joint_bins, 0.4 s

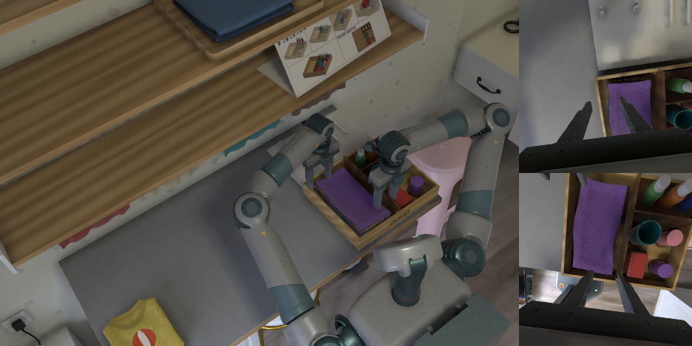R joints 123 56 -89 135 -57 96 -98, 377 -250 129, 0 1 -100, 0 -100 -1, 56. L joints 108 -3 -86 73 -74 98 -102, 576 -140 120, 1 0 -100, 0 -100 0, 65. Torso joints 548. Base. Camera -320 573 1588, 55 -30 -78, -57 -82 -8

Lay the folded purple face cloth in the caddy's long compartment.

138 129 135 127 143 134 131 158 132 156 128 161 136 127 133 162 128 128 128 128
